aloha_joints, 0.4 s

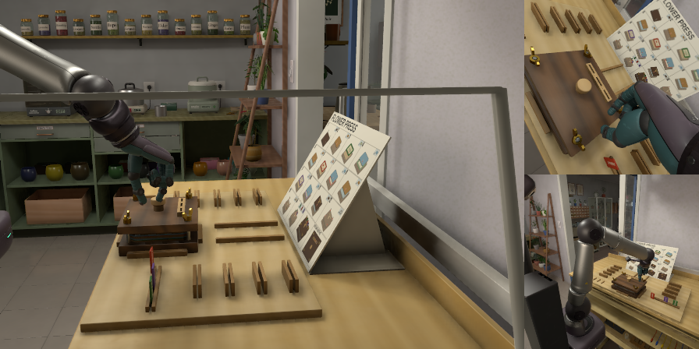R joints 34 13 12 103 36 48 -75, 505 -88 134, -2 -1 -100, 85 52 -2, 10, tips 15 29 124, 15 64 125, 7 43 74, -10 40 66, -21 39 60. Torso joints 635. Base. Camera 615 -1172 427, 10 97 -23, 99 -11 -1
[0.588, 0.219, 0.201, 1.794, 0.624, 0.841, -1.304, 0.10, 0.015, 0.029, 0.124, 0.015, 0.064, 0.125, 0.007, 0.043, 0.074, -0.010, 0.040, 0.066, -0.021, 0.039, 0.060, 0.635, 0.000, 0.000, 0.000]

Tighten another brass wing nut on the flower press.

[0.614, 0.614, 0.361, 1.271, 0.425, 1.433, -1.863, 0.11, 0.015, 0.029, 0.124, 0.015, 0.065, 0.125, 0.007, 0.043, 0.074, -0.010, 0.040, 0.067, -0.021, 0.039, 0.060, 0.635, 0.000, 0.000, 0.000]
